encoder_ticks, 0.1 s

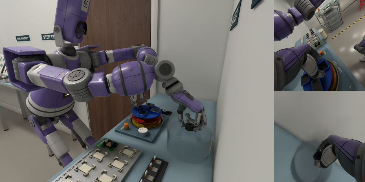R joints 114 3 -63 44 42 -71 37, 744 -20 902, 0 0 -100, 100 0 0, 31, tips 15 23 124, 24 70 125, 6 68 125, -10 40 66. L joints 135 48 -104 106 120 -53 -43, 478 79 904, 1 0 -100, 0 100 0, 40, tips 14 -18 124, 24 -73 125, 6 -73 125, -10 -43 56. Torso joints 327. Base. Camera 803 -518 1193, -46 83 -31, 88 48 -2
3344,2080,1332,2544,2527,1241,2475,31,15,23,124,24,70,125,6,68,125,-10,40,66,3586,2593,859,3252,3418,1445,1555,40,14,-18,124,24,-73,125,6,-73,125,-10,-43,56,327,0,0,2048

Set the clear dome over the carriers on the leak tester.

3346,2079,1332,2544,2527,1240,2474,23,15,28,124,24,66,125,6,63,125,-10,40,66,3653,2635,864,3252,3443,1404,1600,48,14,-15,124,24,-78,125,6,-78,125,-10,-41,61,326,0,0,2048
